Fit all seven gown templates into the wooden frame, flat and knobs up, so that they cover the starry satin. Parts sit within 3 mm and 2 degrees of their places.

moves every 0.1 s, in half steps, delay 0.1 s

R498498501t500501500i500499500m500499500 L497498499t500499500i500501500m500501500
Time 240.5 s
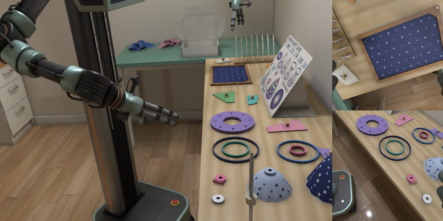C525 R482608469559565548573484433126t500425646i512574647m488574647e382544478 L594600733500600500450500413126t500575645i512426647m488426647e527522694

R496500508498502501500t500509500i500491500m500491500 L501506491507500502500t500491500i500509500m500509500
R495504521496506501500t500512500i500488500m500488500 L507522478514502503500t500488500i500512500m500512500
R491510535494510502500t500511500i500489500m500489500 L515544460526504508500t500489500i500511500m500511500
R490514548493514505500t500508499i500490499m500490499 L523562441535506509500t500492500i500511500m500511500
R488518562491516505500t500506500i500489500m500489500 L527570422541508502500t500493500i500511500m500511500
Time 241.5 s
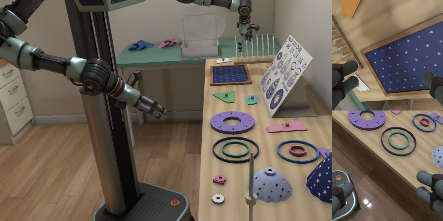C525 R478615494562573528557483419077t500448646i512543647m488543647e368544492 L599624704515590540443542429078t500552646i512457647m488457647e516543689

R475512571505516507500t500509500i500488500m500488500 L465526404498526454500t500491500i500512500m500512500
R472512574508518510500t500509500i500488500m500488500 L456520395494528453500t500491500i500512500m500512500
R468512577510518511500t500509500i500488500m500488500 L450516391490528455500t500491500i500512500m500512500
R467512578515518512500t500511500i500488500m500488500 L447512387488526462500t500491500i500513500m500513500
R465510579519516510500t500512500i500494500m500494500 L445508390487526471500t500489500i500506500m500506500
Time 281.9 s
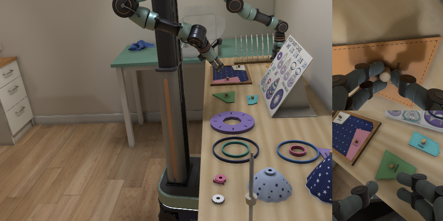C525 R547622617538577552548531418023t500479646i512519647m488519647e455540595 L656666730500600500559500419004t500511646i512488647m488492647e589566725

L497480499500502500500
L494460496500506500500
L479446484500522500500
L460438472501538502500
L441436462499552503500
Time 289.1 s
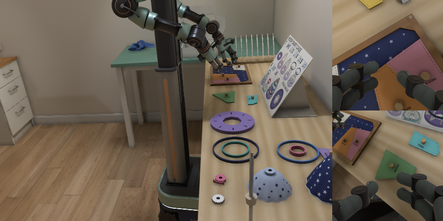C525 R546622617538576552549531418023t500479646i512519647m488519647e455540595 L584647703548587485450513415023t500521646i512480647m488480647e494552729

L571496479448434491500
L577502477446434498500
L580508475446438503500
L583514476443438508500
L584518478442438510500
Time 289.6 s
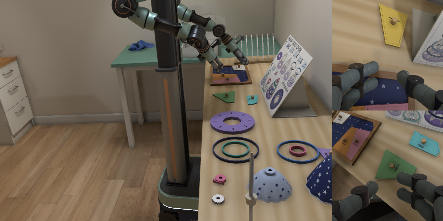C525 R546622617538576552549531418023t500479646i512519647m488519647e455540595 L604647697561576479505469405023t500521646i512480647m488480647e505562726

L582520481444440510500
L581522482444440510500
L575524484445444512500
L569522486449448512500
L555518488459458511500
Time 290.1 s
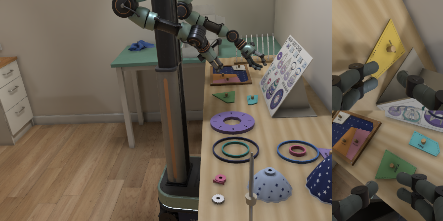C525 R547622617538576552549531418023t500479646i512519647m488519647e455540595 L625653692566571475552433447023t500521646i512480647m488480647e521571722

L540512492469470507500
L520506497484484504500
hold
L500500500500500500500
hold
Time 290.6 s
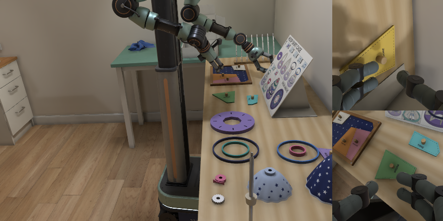C525 R547622617538576552548531418023t500479646i512519647m488519647e455540595 L632655691568569474563428471023t500521646i512480647m488480647e526573720

hold
L511502496504500516500
L521504493508502533500
L535506492513502548500
L542510491515504558500
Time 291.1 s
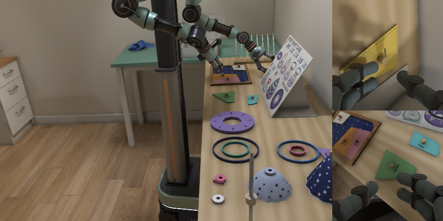C525 R546622617538576552549531418023t500479646i512519647m488519647e455540595 L634656690556579476572439468023t500521646i512480647m488480647e534576719

L543512491517502564500
L535514492516502562500
L523518492513502553500
L511524496509504543500t500496500i500504500m500504500
L500528500506502528500t500497499i500503499m500502499
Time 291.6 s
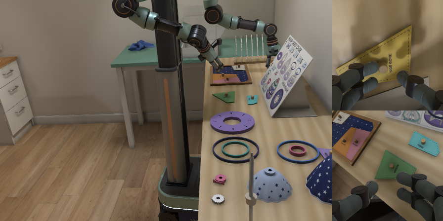C525 R547622616538577552548531418023t500479646i512519647m488519647e455540595 L642661688509599488591487461023t500521646i512480647m488480647e566576710

L498526501503500514500t500497500i500503500m500502500
L496518499501500504500t500495500i500506500m500505500
Li500505500m500504500
L498502501t500495500i500506500m500505500
Lt500495500i500506500m500505500
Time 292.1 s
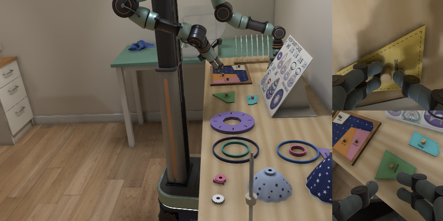C525 R547622617538576552548531418023t500479646i512519647m488519647e455540595 L642666688500599490592496460011t500514645i512487647m488486646e571575708

Lt500495500i500505500
L500498500t500501500i500501500m500502500
Lt500497498i500503498m500502498
hold
Lt500495498i500503499m500503499
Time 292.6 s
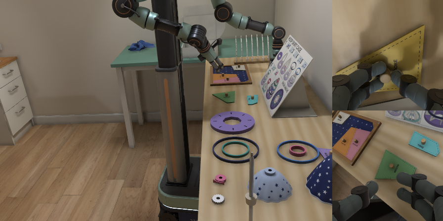C525 R547622617538576552548531418023t500479646i512519647m488519647e455540595 L642666688500599490592496460006t500512645i512490647m488488646e571575708

hold
Lt500496499
hold
hold
hold
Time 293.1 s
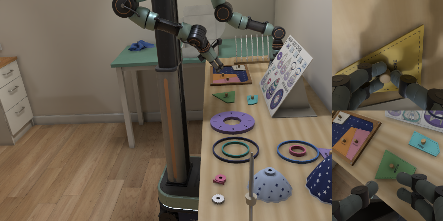C525 R547622617538576552548531418023t500479646i512519647m488519647e455540595 L642666688500599490592496460005t500511645i512490647m488488647e571575708

L498498501
L496498501
hold
hold
hold
L499478503500502500500
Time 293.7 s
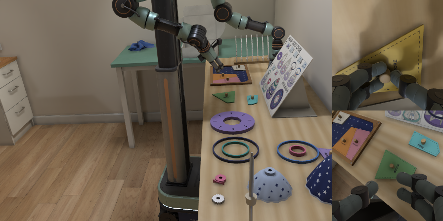C525 R547622617538576552548531418023t500479646i512519647m488519647e455540595 L641666688500599490592496460005t500511645i512490647m488488647e570575708

L497456510502508499500
L486438531506528500500
L470428553510550498500
L457426569510568498500
L446432573508578499500
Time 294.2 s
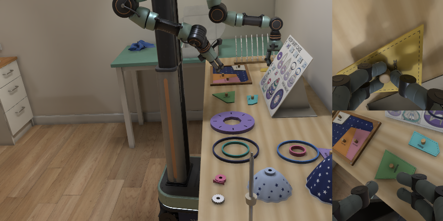C525 R547622616538576552548531418023t500479646i512519647m488519647e455540595 L637651698499600496574498433005t500511645i512490647m488488647e561577716

L437444572506584500500
L430456566504584501500
L426470561503584501500
L425478557501582502500
L422486554498582501500
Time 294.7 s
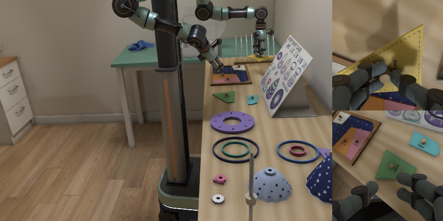C525 R547622617538576552549531418023t500479646i512519647m488519647e455540595 L619640715498600501508501400005t500511645i512490647m488488647e544572737

L419492553498584501500
L418500551498584501500
L418504551498584501500
L418510551498584501500
L420514548498584501500
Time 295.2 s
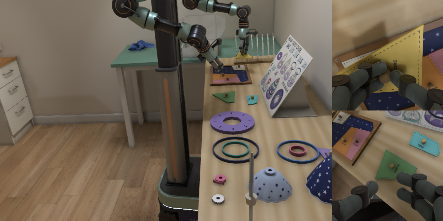C525 R547622617538576552549531418023t500479646i512519647m488519647e455540595 L598640729499600500438499422005t500511645i512490647m488488647e530556759

L422522549500584500500
L425528551503582501500
L431538550503582503500
L435546551505582502500
L444554550508578504500
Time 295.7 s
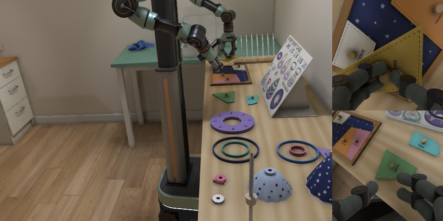C525 R547622617538576552549531418023t500479646i512519647m488519647e455540595 L579649742499600503401499485005t500511645i512490647m488488647e522543768

L453558547508570505500
L470552534508552505500
L482542521506532504500
L495522508503516501500
L499506503
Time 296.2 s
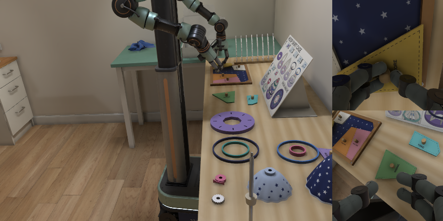C525 R546622617538576552549531418023t500479646i512519647m488519647e455540595 L571661751498600509403496525005t500511645i512490647m488488647e518548762

hold
hold
L501498497
hold
L503498497
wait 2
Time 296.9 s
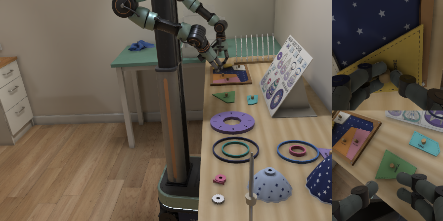C525 R547622617538576552549531418023t500479646i512519647m488519647e455540595 L571661751498600509403496525005t500511645i512490647m488488647e518548762

hold
L500504494499502496500
L498508488497502492500
L497510491
L499510496
L501508497
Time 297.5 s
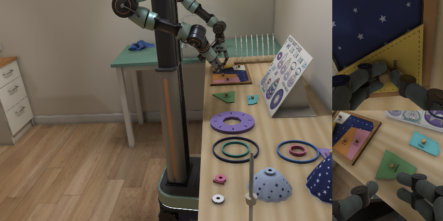C525 R546622617538576552549531418023t500479646i512519647m488519647e455540595 L571663749501600508404499526005t500511645i512490647m488488647e516549760

L502508499
L503504501
L501502502
L499500503
L499500503
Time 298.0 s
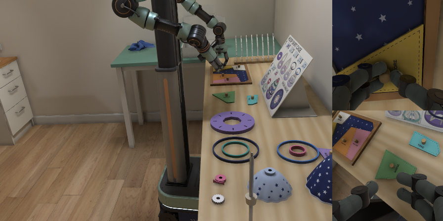C525 R547622617538576552549531418023t500479646i512519647m488519647e455540595 L571664750501600508404499526005t500511645i512490647m488488647e516550759

L499500503
hold
L500500500
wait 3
L500500500500502500500t500498499i500502499
Lt500499500i500501500m500501500
Lt500501500i500499500m500499500
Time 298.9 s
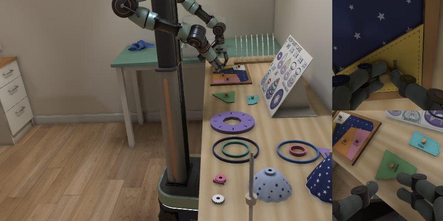C525 R547622617538576552549531418023t500479646i512519647m488519647e455540595 L571665750502600508404500527005t500511645i512490647m488488647e516549759

Lt500502500i500498500m500498500
Lt500504500i500496500m500496500
Lt500504500i500496500m500496500
Li500496500
Li500498500m500499500
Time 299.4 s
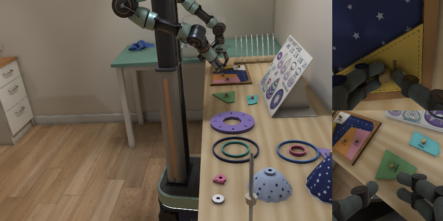C525 R547622617538576552549531418023t500479646i512519647m488519647e455540595 L571665750502600508404499527014t500516646i512486647m488484647e516549759

Li500498500m500501500
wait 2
L500478500t500505500i500495500m500496500
L502460493499496496500
L509450467498482484500
L518452438497466467500
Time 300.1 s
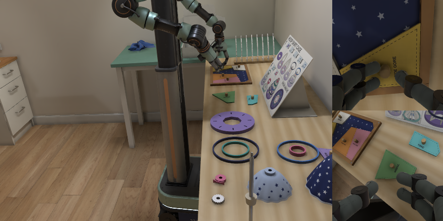C525 R547622617538576552549531418023t500479646i512519647m488519647e455540595 L571660749504600508403502525022t500520646i512481647m488481647e515545762

L522452413491454457500
L525456404483448453500
L526466401471444455500
L526478408460446461500
L525492410450448469500
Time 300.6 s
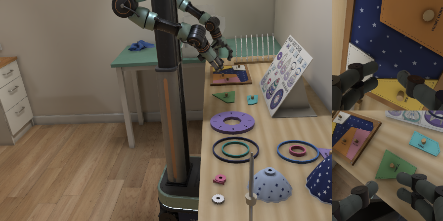C525 R546622617538576552549531418023t500479646i512519647m488519647e455540595 L577649726538593501410537478024t500521646i512480647m488480647e497545746

L525502416443452478500
L525504416441452483500
L523500422447456487500
L520498433457462492500
L514498450467472497500
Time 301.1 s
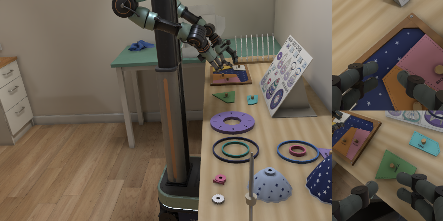C525 R547622617538577552549531418023t500479646i512519647m488519647e455540595 L584648704557580480437527428024t500521646i512480647m488480647e493550730

L509498471480486499500
L505500490493496498500
hold
hold
hold
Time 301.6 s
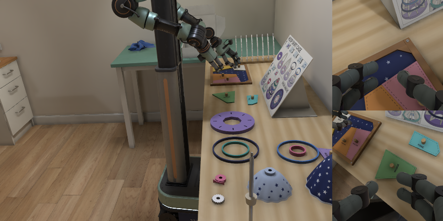C525 R546622617538576552549531418023t500479646i512519647m488519647e455540595 L585648699560576477445519419024t500521646i512480647m488480647e493551727

hold
L500500500
L498500501
hold
hold
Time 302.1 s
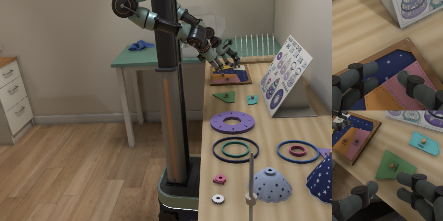C525 R546622617538576552549531418023t500479646i512519647m488519647e455540595 L585648699560576477444519419024t500521646i512480647m488480647e493550728

L502500499
hold
B501497500
B502489500
B503477500
B504464500
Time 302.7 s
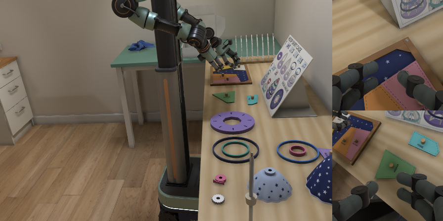C525 R546622615538577552548531418023t500479646i512519647m488519647e454540591 L585649698560576476444519419024t500521646i512480647m488480647e492550723

B505452500
B506443500
B507437500
B508435500
B508434500
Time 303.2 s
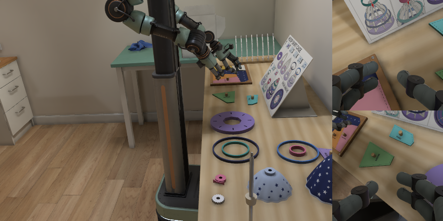C525 R543622586538576552549531418023t500479646i512519647m488519647e451540562 L581648669560576477444520419024t500521646i512480647m488480647e489550694

B507435500
B507438500
B506447500
B506453500
B504464500
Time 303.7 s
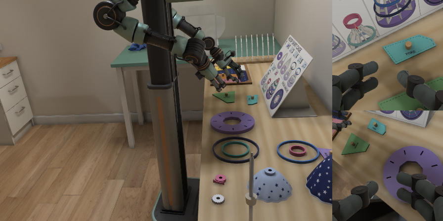C525 R539622554538576552549532418023t500479646i512519647m488519647e447540531 L577648637560576477444520419024t500521646i512480647m488480647e485550664

L503502508498500501500 B503476500
L503502508 B501489500
hold
hold
hold
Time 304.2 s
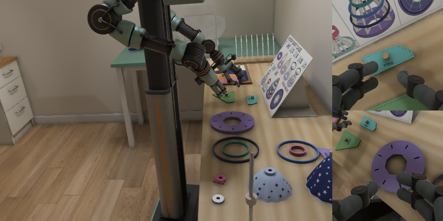C525 R538622546538576552548531418023t500479646i512519647m488519647e446540526 L577649629560576477444519419024t500521646i512480647m488480647e485551658

hold
hold
hold
hold
hold
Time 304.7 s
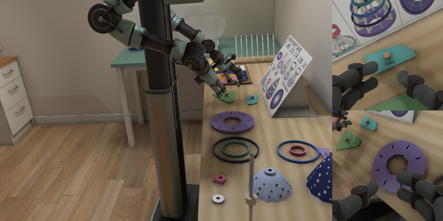C525 R538622546538576552549531418023t500479646i512519647m488519647e446540525 L576648629560576477444519419024t500521646i512480647m488480647e485551657

hold
L503500501492490503500
L506502498483480506500
L509504495472468512500
L509506497465458515500
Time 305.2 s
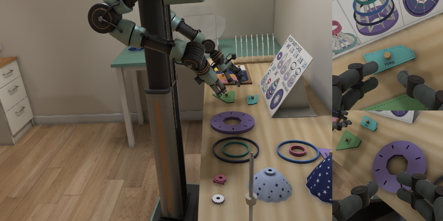C525 R538622546538576552549531418023t500479646i512519647m488519647e446540525 L577649629560576476452511413024t500521646i512480647m488480647e485551657

L511506496457450518500
L512506498454446519500
L514508497454444519500
L511510496454442519500
L513510495454442519500
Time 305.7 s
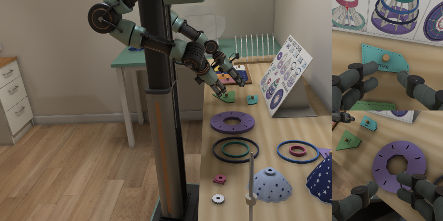C525 R538622546538576552549531418023t500479646i512519647m488519647e446540525 L580651628559576474498470405024t500521646i512480647m488480647e488554658

L513512495454442519500
L512512498456446518500
L510510498461452516500
L510508498469462513500
L508508497478472510500
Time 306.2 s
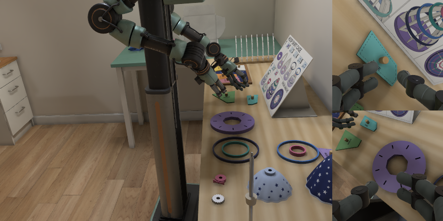C525 R538622546538576552549531418023t500479646i512519647m488519647e446540525 L582654627559576473545441433024t500521646i512480647m488480647e491557657

L504504499489484506500
hold
hold
hold
L511502494505502513500
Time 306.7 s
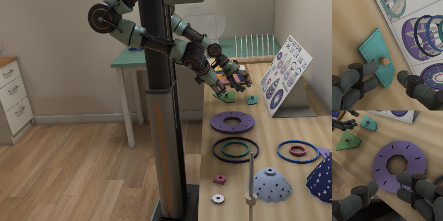C525 R538622546538576552549531418023t500479646i512519647m488519647e446540525 L583655627559576473554438443024t500521646i512480647m488480647e491557657

L522506490512502528500
L534510488519500542500
L538516488523498551500
L540516488524498555500
L536516487523500553500
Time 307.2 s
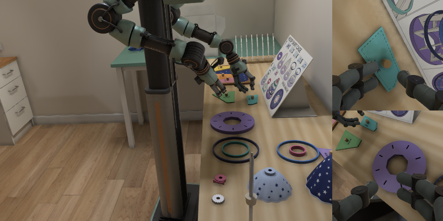C525 R538622546538576552549531418023t500479646i512519647m488519647e446540525 L589658625533593485569466436024t500521646i512480647m488480647e504568648

L522522490521500548500
L511528494518500538500t500496500i500504500m500504500
L502530499511500524500t500497499i500503499m500503499
L500526500504500511500t500497500i500503500m500503500
L498518501t500495500i500506500m500505500
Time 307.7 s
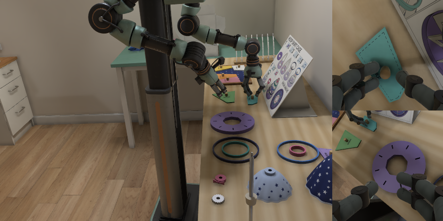C525 R539622546538576552548531418023t500479646i512519647m488519647e446540525 L593664623501600500574499433019t500518645i512482647m488483646e521575640

Li500505500
Lt500495500i500506500m500505500
Lt500495500i500506500m500506500
Lt500495500i500505500
Lt500500499i500506500m500501500
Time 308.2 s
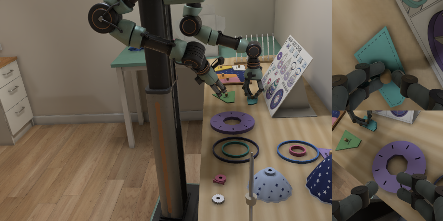C525 R538622546538576552548531418023t500479646i512519647m488519647e446540525 L592666623500600500575500433007t500513646i512490647m488488647e522575640

Lt500498499i500502499m500503499
Lt500495498i500503498m500505498
Li500501498
L500500500i500501499
hold
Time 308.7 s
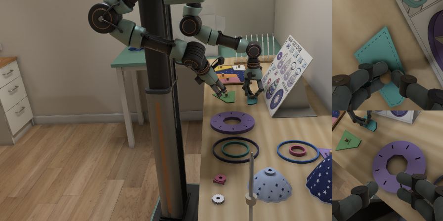C525 R538622546538576552548531418023t500479646i512519647m488519647e446540525 L592666623500600500574500433004t500512646i512491646m488489647e522575640

Li500502500
hold
hold
L499480504
L500460513
L501446538
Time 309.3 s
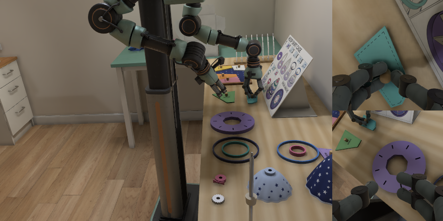C525 R538622546538576552548531418023t500479646i512519647m488519647e446540525 L592662624500600500575500433004t500512646i512491647m488489647e520575641

L504438569
L505440596
L506450611500496500500
L507470621500494500500
L510490626500492500500
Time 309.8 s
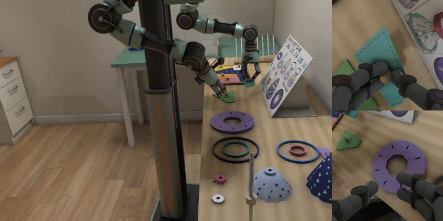C525 R538622546538576552549531418023t500479646i512519647m488519647e446540525 L594649648501600500576500435004t500512646i512491647m488489647e521568671

L510506626501492502500
L510514628501490502500
L509518624502490499500
L506522623502492499500
L505528613500492500500
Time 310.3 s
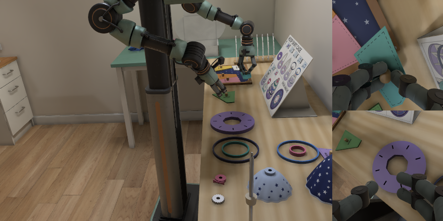C525 R538622547538576552549531418023t500479646i512519647m488519647e446540525 L596653681500600501581501441004t500512646i512491647m488489647e530553695

L506532600500492500500
L505534566
L501532533
L500520511502500499500
hold
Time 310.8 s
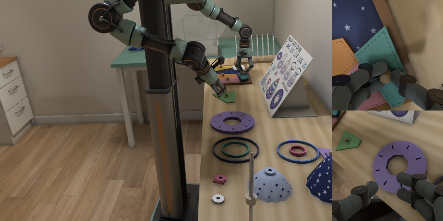C525 R538622547538577552548531418023t500479646i512519647m488519647e446540525 L597661697500600500583500444004t500512646i512491647m488489647e535553695

L499498498
hold
hold
hold
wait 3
L495500498503498501500
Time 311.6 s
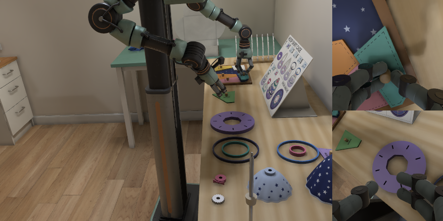C525 R538622547538577552548531418023t500479646i512519647m488519647e446540525 L597661697500600501583501444004t500512646i512491647m488489647e535554695

L495504498503498503500
L495508498503498503500
L499508498
L499508498
L501506497
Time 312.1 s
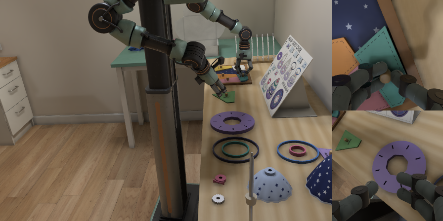C525 R538622547538577552548531418023t500479646i512519647m488519647e446540525 L596663697498600503584503445004t500512646i512491647m488489647e535556693

L501504497
L501502496
L501500496
L500500494
hold
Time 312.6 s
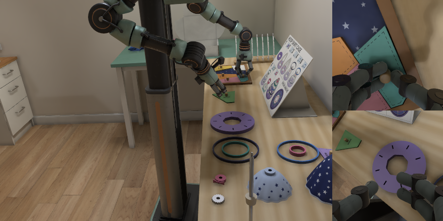C525 R538622547538577552548531418023t500479646i512519647m488519647e446540525 L596664696498600503584503445004t500512646i512491647m488489647e535556692

hold
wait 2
L501500497t500497499m500503499
L501500497500502500500t500499500i500501500m500501500
Lt500501500i500499500m500499500
Lt500502500i500498500m500498500
